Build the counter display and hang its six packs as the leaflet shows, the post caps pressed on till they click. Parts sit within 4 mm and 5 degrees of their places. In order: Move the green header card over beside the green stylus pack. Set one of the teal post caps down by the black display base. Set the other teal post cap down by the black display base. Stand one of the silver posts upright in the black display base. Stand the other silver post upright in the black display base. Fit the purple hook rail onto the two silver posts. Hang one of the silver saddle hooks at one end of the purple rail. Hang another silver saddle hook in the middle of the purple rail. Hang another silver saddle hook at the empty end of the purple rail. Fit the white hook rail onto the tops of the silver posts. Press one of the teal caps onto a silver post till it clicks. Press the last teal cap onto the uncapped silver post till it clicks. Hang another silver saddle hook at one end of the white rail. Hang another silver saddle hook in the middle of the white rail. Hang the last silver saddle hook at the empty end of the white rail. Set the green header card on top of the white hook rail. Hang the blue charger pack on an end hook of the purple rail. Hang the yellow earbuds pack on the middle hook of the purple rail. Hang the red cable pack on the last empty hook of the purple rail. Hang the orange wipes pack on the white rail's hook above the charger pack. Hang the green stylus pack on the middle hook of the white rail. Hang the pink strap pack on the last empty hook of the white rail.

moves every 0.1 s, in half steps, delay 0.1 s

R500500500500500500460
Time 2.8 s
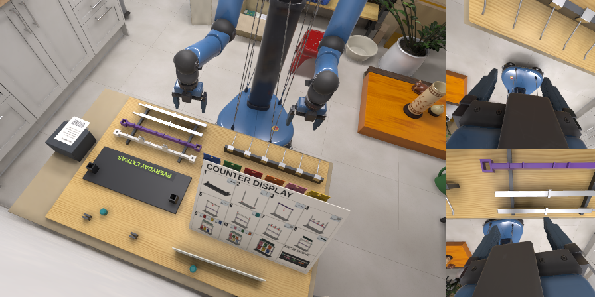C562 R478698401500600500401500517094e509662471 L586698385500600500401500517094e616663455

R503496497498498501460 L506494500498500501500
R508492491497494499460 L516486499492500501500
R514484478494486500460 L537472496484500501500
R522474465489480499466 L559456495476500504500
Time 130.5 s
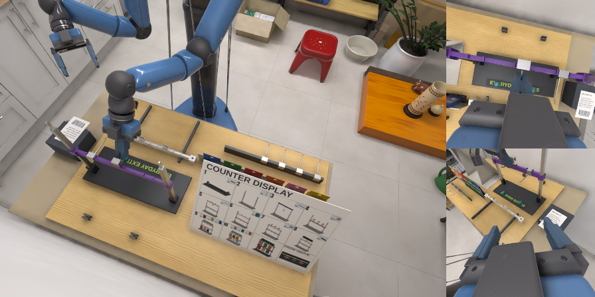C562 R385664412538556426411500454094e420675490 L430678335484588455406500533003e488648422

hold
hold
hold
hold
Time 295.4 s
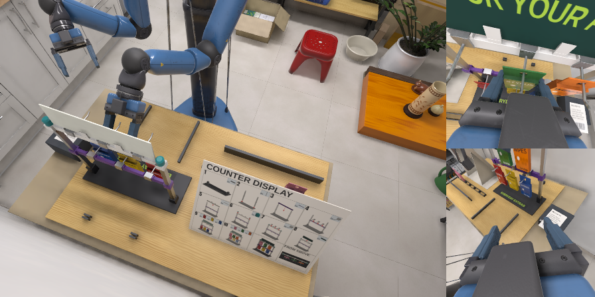C562 R385665411538556426411500454094e420675490 L431660338474561425405501533064e495659435

hold
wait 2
L500500500500500500513
hold
hold
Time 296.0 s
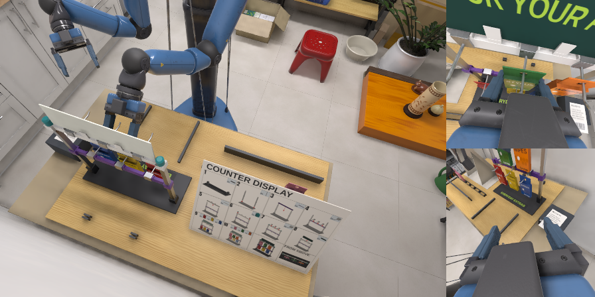C562 R385665411538556426411500454094e420675490 L431660338474561425405500533064e495659435

hold
hold
hold
L502496506
L506494519
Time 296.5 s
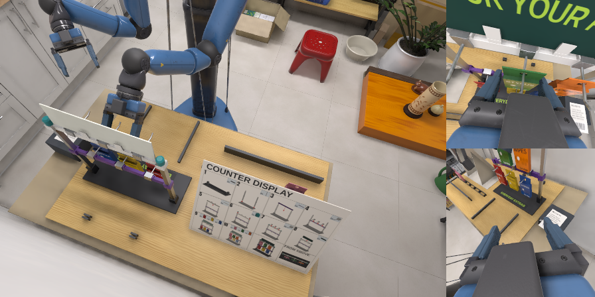C562 R385665411538556426411500454094e420675490 L431660338474561425405500533077e495660435

L511490534
L516486547
L524488551
L534494545
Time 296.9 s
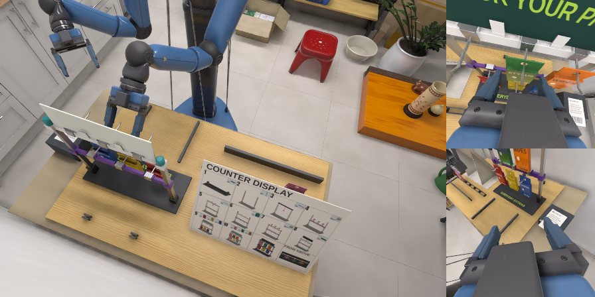C562 R385665411538556426411500454094e420675490 L434658344474561425406500533077e497662439

L551504527
L571516505
L589526493
L597530488
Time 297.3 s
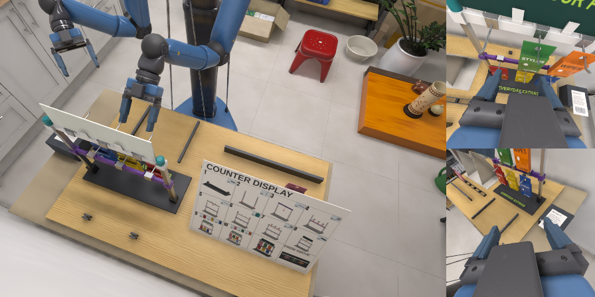C562 R385665412538556426411500454094e420675490 L445659351474561425406500533077e504667445

L601530487
L602530489
L600530490
L602532489
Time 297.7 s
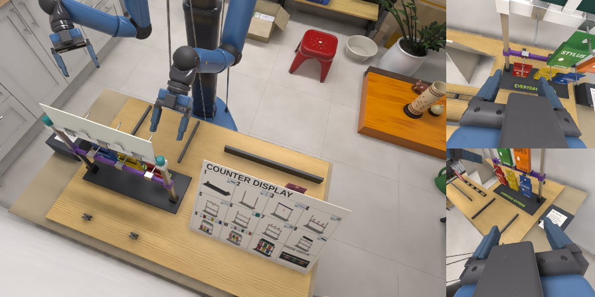C562 R385665411538556426411500454094e420675490 L467665348474561425406500533077e516672451

L601532487
L601530487
L600530490
L600532490502500499500
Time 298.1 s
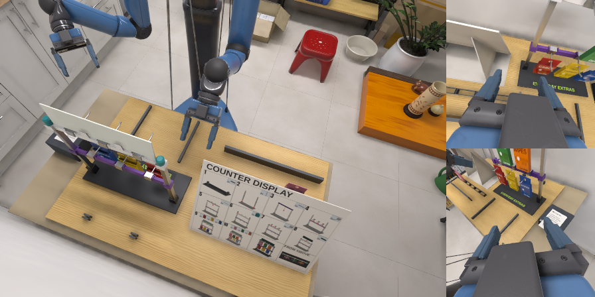C562 R385665412538556426411500454094e420675490 L489672344474561425406500533077e524674457

L602532489
L601530487
L601530487
L600532490
